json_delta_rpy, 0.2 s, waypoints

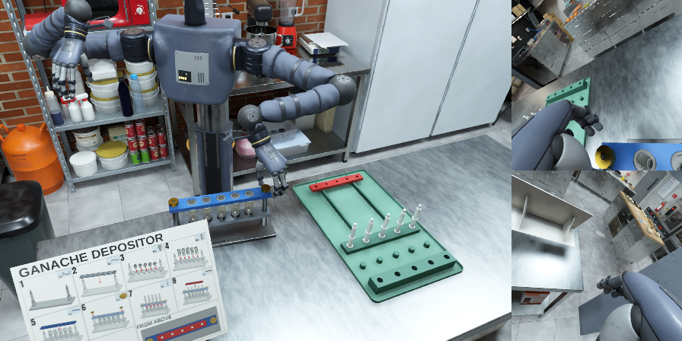R 378 -269 403, 0 0 -100, 100 0 0, 96, tips 15 -12 123, 21 106 124, 4 106 125, -13 107 122, -28 104 102. L 466 341 174, 0 0 -100, -58 -82 0, 52, tips 13 -10 125, 24 -78 125, 6 -78 125, -10 -40 66, -22 -39 59. Base. Camera 1350 443 914, -79 -13 -60, -18 98 2

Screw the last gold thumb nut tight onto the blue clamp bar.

{"right": {"position": {"x": 1.3, "y": -1.3, "z": -0.8}, "rotation": {"roll": 0.0, "pitch": 0.1, "yaw": 0.0}, "thumb": {"thumb_x": 0.0, "thumb_y": 0.1, "thumb_z": 0.0}}, "left": {"position": {"x": 0.9, "y": -1.3, "z": -0.5}, "rotation": {"roll": 0.0, "pitch": 0.2, "yaw": 0.0}, "grip": 0.50, "thumb": {"thumb_x": 2.0, "thumb_y": -5.0, "thumb_z": 0.0}, "middle": {"middle_x": 0.0, "middle_y": 0.3, "middle_z": 0.0}, "ring": {"ring_x": 0.0, "ring_y": 0.0, "ring_z": 0.1}, "little": {"little_x": 0.8, "little_y": -0.1, "little_z": -0.6}}}
